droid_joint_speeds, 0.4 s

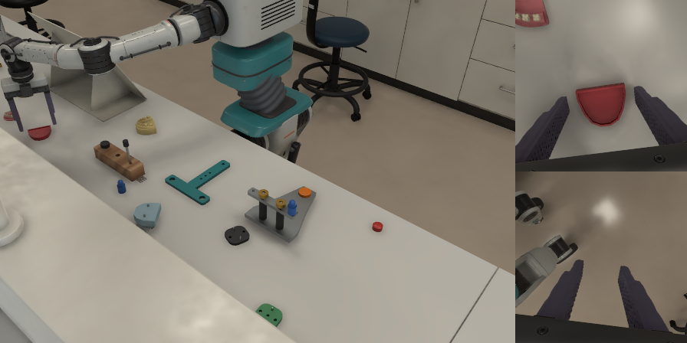R joints 121 50 -107 131 -70 83 -149, 321 -179 168, 0 0 -100, 72 -70 0, 49. L joints 70 78 -76 63 89 -83 -40, 411 638 35, 0 0 -100, -42 -91 0, 91. Torso joints 389. Base. Camera -1051 1224 966, 51 -59 -62, -75 -66 1

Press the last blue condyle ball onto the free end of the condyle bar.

[0.00, 0.00, 0.00, 0.00, 0.00, 0.00, 0.00, 0.62, -0.10, 0.00, -0.02, -0.01, 0.05, 0.14, -0.01, 0.29, 0.000, 0.000, 0.000, 0.000]
